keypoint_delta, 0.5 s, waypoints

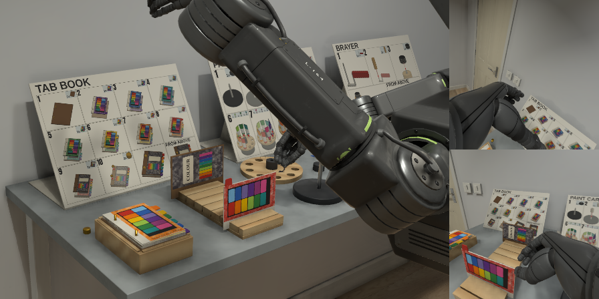R 153 508 1314, -54 79 -31, -62 -12 77, 10, tips 13 28 104, 18 51 106, 4 51 105, -11 51 102, -23 53 92. L -80 153 1220, -15 53 83, 98 0 18, 81, tips 13 10 103, 18 -89 104, 3 -90 105, -11 -90 102, -24 -88 86. Base. Camera 643, 2 35 94, 100 -4 0

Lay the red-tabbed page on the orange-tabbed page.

R483525490498499503504500496t500502500i500496500m500498500r500496500l500497500 L500500500500500500500500500
